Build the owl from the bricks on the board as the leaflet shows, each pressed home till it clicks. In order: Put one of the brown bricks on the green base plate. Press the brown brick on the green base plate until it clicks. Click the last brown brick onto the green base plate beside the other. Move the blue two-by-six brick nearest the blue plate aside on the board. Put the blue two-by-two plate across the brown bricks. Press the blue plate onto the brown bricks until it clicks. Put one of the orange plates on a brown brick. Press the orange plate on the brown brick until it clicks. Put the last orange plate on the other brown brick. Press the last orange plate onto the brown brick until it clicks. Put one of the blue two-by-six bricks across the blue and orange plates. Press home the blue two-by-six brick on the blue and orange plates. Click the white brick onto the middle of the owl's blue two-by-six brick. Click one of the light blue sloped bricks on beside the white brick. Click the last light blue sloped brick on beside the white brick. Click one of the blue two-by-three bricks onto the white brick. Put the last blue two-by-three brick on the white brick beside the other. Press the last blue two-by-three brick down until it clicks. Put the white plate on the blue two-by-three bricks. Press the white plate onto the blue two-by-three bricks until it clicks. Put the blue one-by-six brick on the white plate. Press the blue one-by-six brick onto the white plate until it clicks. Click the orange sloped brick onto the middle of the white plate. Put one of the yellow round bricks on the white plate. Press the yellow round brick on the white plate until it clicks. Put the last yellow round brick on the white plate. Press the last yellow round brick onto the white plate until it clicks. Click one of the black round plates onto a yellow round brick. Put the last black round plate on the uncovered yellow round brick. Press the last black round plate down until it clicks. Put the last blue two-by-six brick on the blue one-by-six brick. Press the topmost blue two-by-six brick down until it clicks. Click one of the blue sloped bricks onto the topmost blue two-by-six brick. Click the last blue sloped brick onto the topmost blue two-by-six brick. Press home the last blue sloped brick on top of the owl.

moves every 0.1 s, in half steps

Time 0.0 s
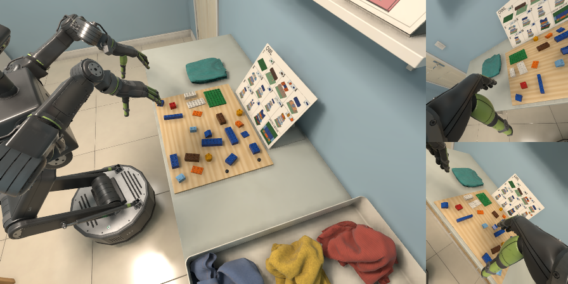C553 R427633394500600501581499559096t515488623i521606624m504606625r487607622l472604602e395587303 L406641459500600500420500440096t515512623i521394624m504394625r487393622l472396602e338611501

R497498500 L497498500
R497494500 L497494500
R497484500e500486500 L497484500e500486500
R496470501e500470500 L497470503e500472500
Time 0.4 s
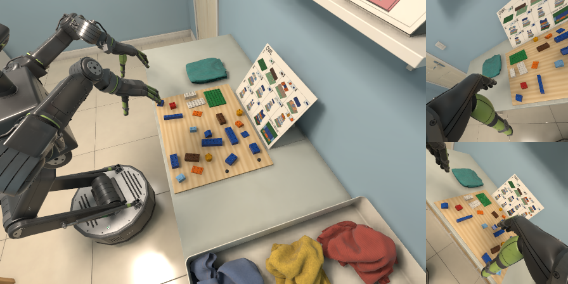C553 R427631394500600501581500559096t515488623i521606624m504606625r487607622l472604602e395586303 L406638459500600500420500440096t515512623i521394624m504394625r487393622l472396602e338610501

R497458503e500460500 L497458503e500460500
R499448501e499458501 L497450500e500456497
R497448500e497458500 L497450500e500456497
R497454500e500460500 L497456500e500460500
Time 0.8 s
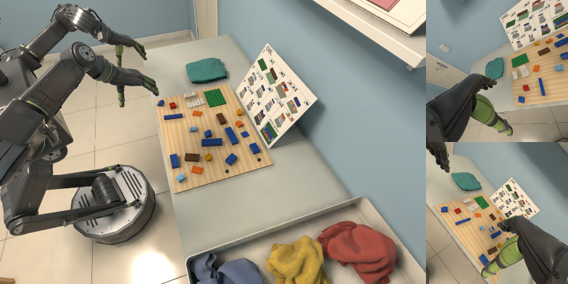C553 R427622394500600501581500559096t515488623i521606624m504606625r487607622l472604602e394577303 L406629459500600500420500440096t515512623i521394624m504394625r487393622l472396602e338601500

R497458500e501460499 L497458500e500460500
R497456500e500460500 L497456500e500458500
R497460500e500462500 L497460500e500460500
R496460501e500462500 L496462501e500462500
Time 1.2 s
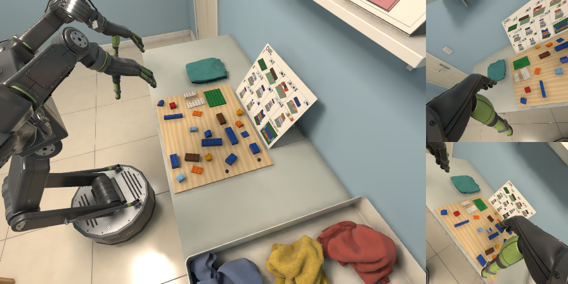C553 R428613394500600501581500559096t515488623i521606624m504606625r487607622l472604602e394568303 L406620459500600500420500440096t515512623i521394624m504394625r487393622l472396602e338592500

R496460501e501462499 L496462501e500464500
R497460500e501462499 L497460500e500462500
R497460500e501460499 L497458500e500460500
R497458500e500458500 L497458500e500458500
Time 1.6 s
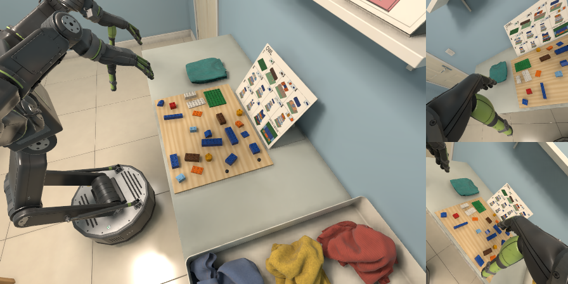C553 R428603394500600501581500559096t515488623i521606624m504606625r487607622l472604602e394559303 L406611459500600500420500440096t515512623i521394624m504394625r487393622l472396602e338583500

R496462501e503460500 L496464501e501462501
R496474501e503468500 L496474501e500472503
hold
hold
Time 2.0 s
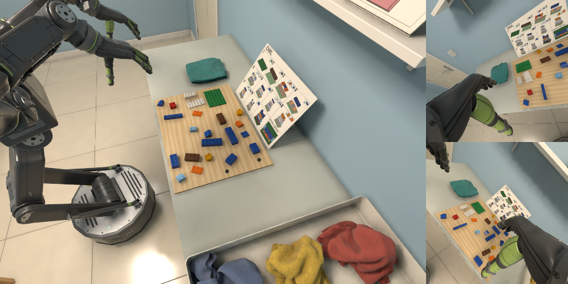C553 R428599394500600501581500559096t515488623i521606624m504606625r487607622l472604602e395552303 L406607459500600500420500440096t515512623i521394624m504394625r487393622l472396602e338577501

hold
hold
hold
hold
B502496497
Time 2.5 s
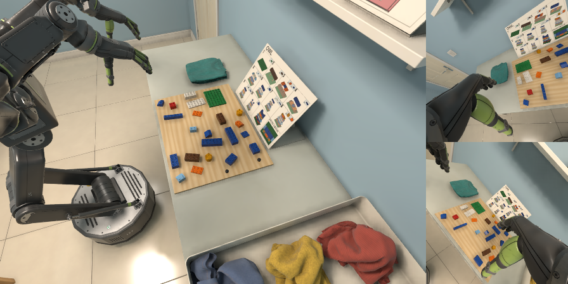C553 R427599394500600501581499559096t515488623i521606624m504606625r487607622l472604602e395553303 L406607459500600500420500440096t515512623i521394624m504394625r487393622l472396602e338577501

B505489492
B508481486
B512473481
R506500492 B515465475
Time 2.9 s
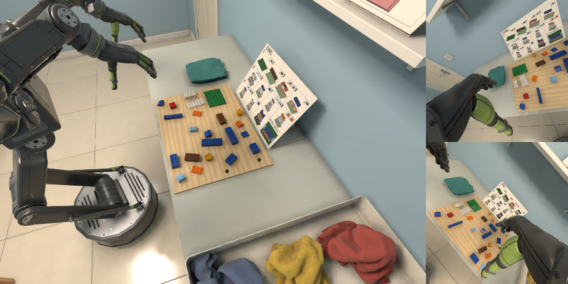C553 R434599386500600501583499556096t515488623i521606624m504606625r487607622l472604602e398553296 L415607452500600500418500443096t515512623i521394624m504394625r487393622l472396602e349577495

B517459471
B519454467
B521450464
B522446461
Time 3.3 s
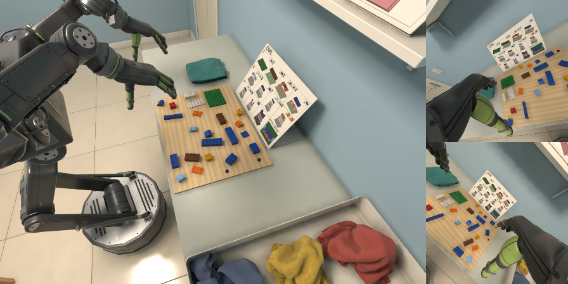C553 R452599362500600501588500547096t515488623i521606624m504606625r487607622l472604602e407553277 L440607430500600500412500452096t515512623i521394624m504394625r487393622l472396602e378577480

B523443459
B524441457
B524441457
B524441458
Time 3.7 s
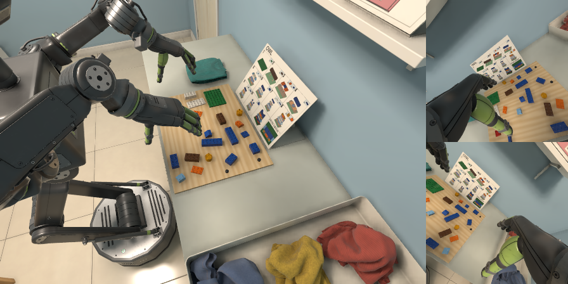C553 R470599329500600501594500535096t515488623i521606624m504606625r487607622l472604602e414553250 L467607398500600500407500464096t515512623i521394624m504394625r487393622l472396602e412577456

B523443459
B522446461
B521450464
B519455467
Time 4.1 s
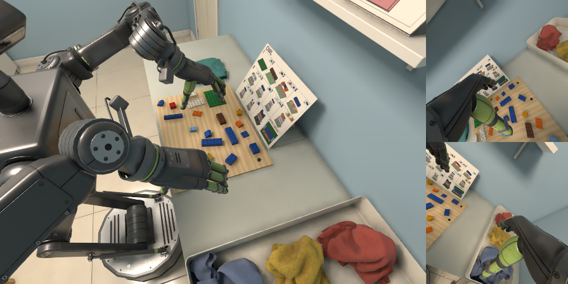C553 R484599297500600501597500524096t515488623i521606624m504606625r487607622l472604602e418553225 L489607365500600500403500475096t515512623i521394624m504394625r487393622l472396602e441577430

B517461471
B514467476
B512473481
B508481487
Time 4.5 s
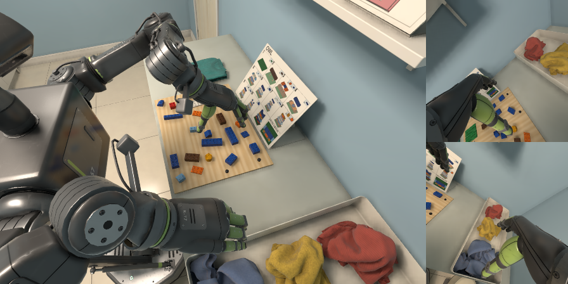C553 R490599275500600501599500516096t515488623i521606624m504606625r487607622l472604602e420552209 L500607343500600500402500483096t515512623i521394624m504394625r487393622l472396602e457577412

B505489492
hold
hold
hold
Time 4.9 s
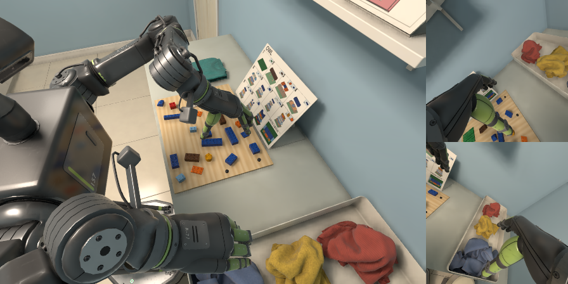C553 R491599272500600501599500515096t515488623i521606624m504606625r487607622l472604602e420552207 L502607339500600500401500484096t515512623i521394624m504394625r487393622l472396602e460577409

hold
hold
hold
hold
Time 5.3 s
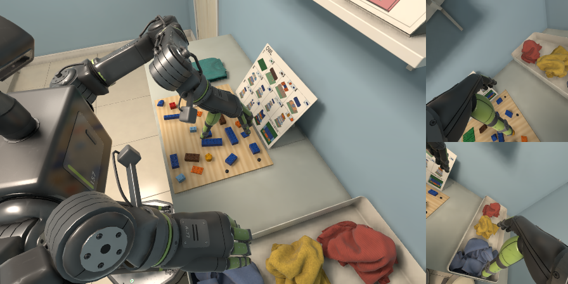C553 R491599272500600501599500515096t515488623i521606624m504606625r487607622l472604602e420553206 L502607339500600500401500484096t515512623i521394624m504394625r487393622l472396602e461577408

hold
hold
L497498503
Lr500504501
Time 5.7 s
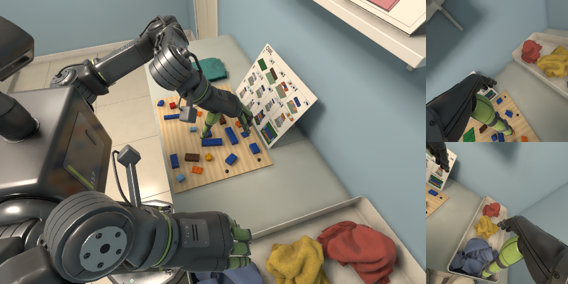C553 R491599272500600501599499515096t515488623i521606624m504606625r487607622l472604602e420553206 L502607339500600500401500484096t515512623i521394624m504394625r487393622l472396602e461577408

Li501500500m501500500r500524499l501512505
Li502500500m502500500r501557481l505543504
Li502500500r502558455l507562480
Lr503536451l505548456
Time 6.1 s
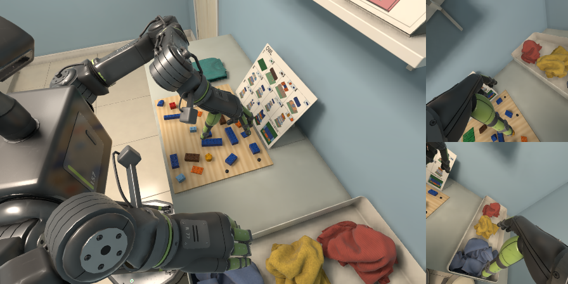C553 R491599272500600501599500515096t515488623i521606624m504606625r487607622l472604602e420553206 L502607339500600500401500484096t515512623i523395624m505394625r488439612l475427609e461577408

Lr501510469l503520459
Lr501501490
Lr500500498l500499492
L496498504500502500500t500492501i500511501m500508500r500500496
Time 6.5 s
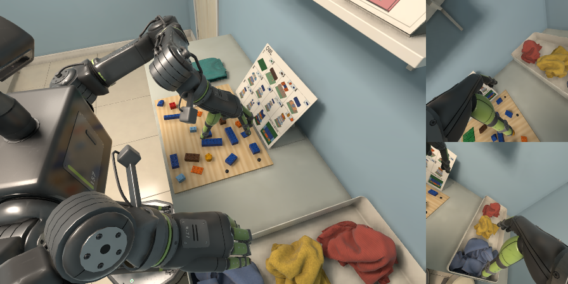C553 R491599272500600501599500515096t515488623i521606624m504606625r487607622l472604602e420553206 L502607339500600500401500484096t515512623i523394624m506394625r490460571l479461562e461577408

L490498510500510500500t500488501i500515501m500512500
L483502519500520500500t500486501i501513500m500512500l500500499
R497498503 L475510526500528500500t500488500i501511500m500512500
L471520533499534499500t500487500i500512500m500512500
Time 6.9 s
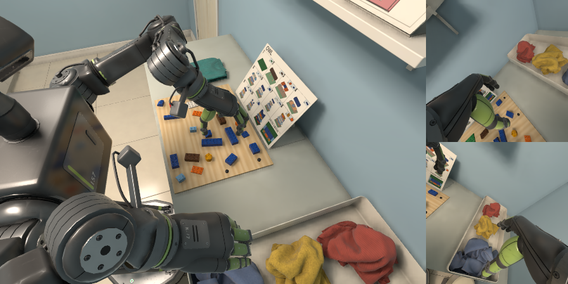C553 R491599272500600501599499515096t515488623i521606624m504606625r487607622l472604602e420553206 L499608342500600501400500497072t515497624i524412625m506408625r490460567l478461560e458580414

L465534539499538499500t500488500i500505500m500512500
L461542543500538500500t500495500i500505500m500505500
L460548544500536500500t500497500m500505500
L460552544500536500500t500497500i500503500m500502500r500499499
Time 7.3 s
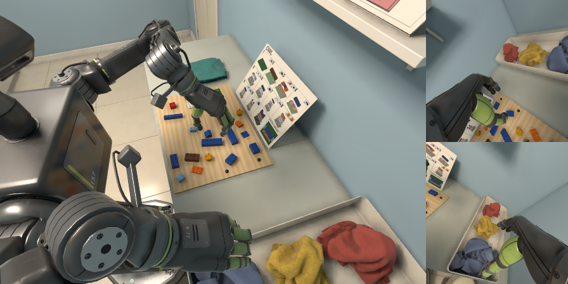C553 R491599272500600501599500515096t515488623i521606624m504606625r487607622l472604602e420553206 L491617351501600500403501526052t515487624i524420625m506419625r490460567l478461560e450590429

L461554546500536500500t500501500
L462556545499536501500t500495500i500503500m500503500l501500499
L462560542499536501500t500499500i499500500m500501500l501500500
L465562539500538500500i500499500e428534550
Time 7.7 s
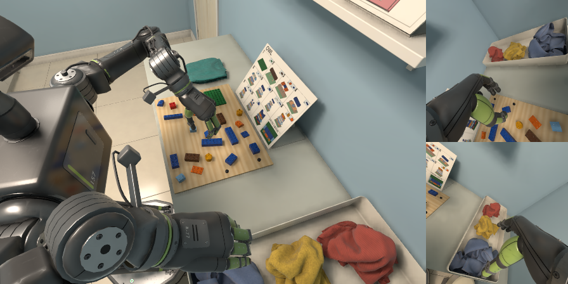C553 R491599272500600501599499515096t515488623i521606624m504606625r487607622l472604602e420553206 L483630361500600500414500551046t515484624i524422625m506422625r490459566l479461559e436601443

L467562538500538500500t500502500i500499500
L468562536500536500500t500501500
L471566533500536500500
L471568531500538500500
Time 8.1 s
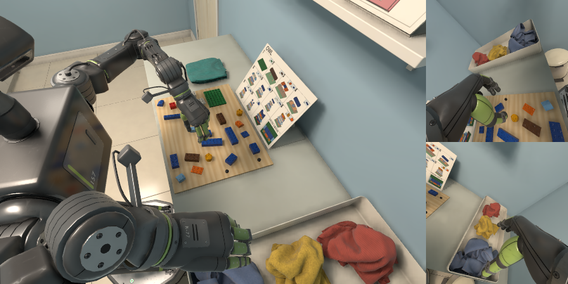C553 R491599272500600501599499515096t515488623i521606624m504606625r487607622l472604602e420553206 L477645368500600500432500573048t515485624i524421625m506422625r490459566l479461560e421607450

L473568529500538500500
L477570528500536500500
L480572525500536500500
L481574521501538499500
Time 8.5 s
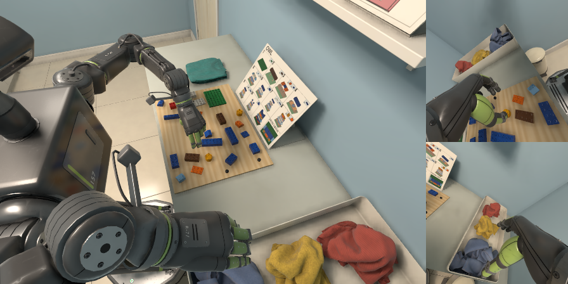C553 R491599272500600501599499515096t515488623i521606624m504606625r487607622l472604602e420553206 L471661374500600500455500589048t515485624i524421625m506422625r490459566l479461560e413612453

L483574517501538499500
L486572514500538500500
L488566511500538500500
L493558507500536500500e519518490
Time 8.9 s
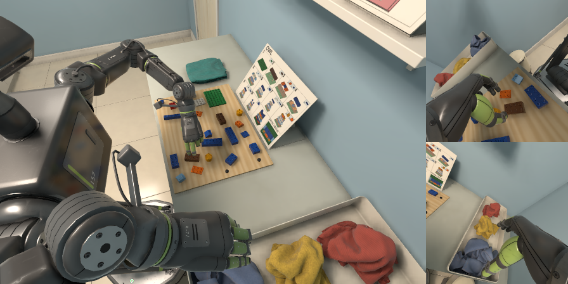C553 R491599272500600501599499515096t515488623i521606624m504606625r487607622l472604602e420553206 L468677378500600500482500598048t515485624i524421625m506422625r490459566l479461560e413617452

L496548504501536499500
L499536501500536497500
L497528500500528500500
L497520500500518500500
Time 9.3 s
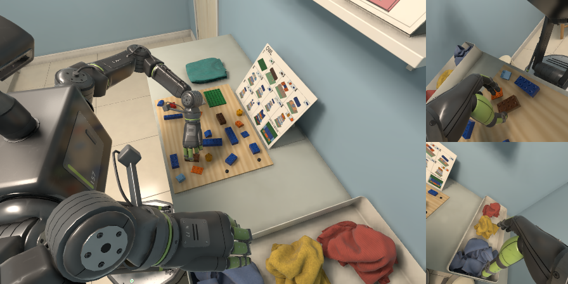C553 R491599272500600501599499515096t515488623i521606624m504606625r487607622l472604602e420553206 L468686378500600500507500600048t515485624i524421625m506422625r490459566l479461560e418621449

hold
hold
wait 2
L500498500
L499498501
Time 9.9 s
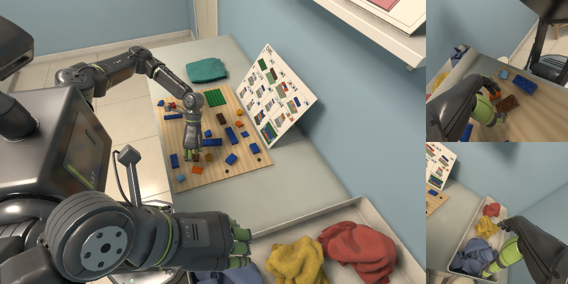C553 R491599272500600501599500515096t515488623i521606624m504606625r487607622l472604602e420553206 L468687378500600500511500599048t515485624i524421625m506422625r490459566l479461560e419622449

L499496501
hold
hold
L497512500
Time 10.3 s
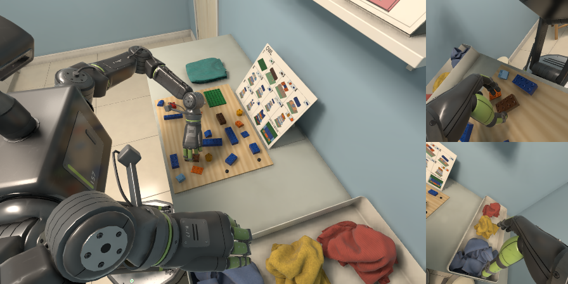C553 R491599272500600501599500515096t515488623i521606624m504606625r487607622l472604602e420553206 L468687379500600500510500599048t515485624i524421625m506422625r490459566l479461560e419622449

L497528503501500499500
L497534503
L499530501
L497524500
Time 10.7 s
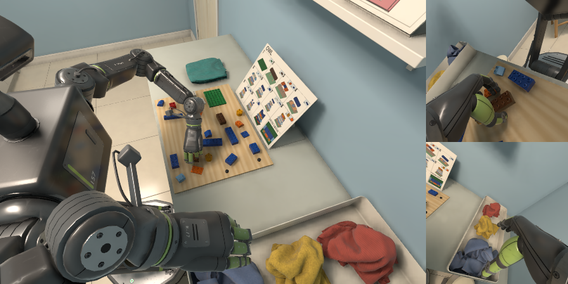C553 R491599272500600501599500515096t515488623i521606624m504606625r487607622l472604602e420553206 L468694379500600500511500599048t515485624i524421625m506422625r490459566l479461560e419624448

L497520500
L497514500
L499508499
hold
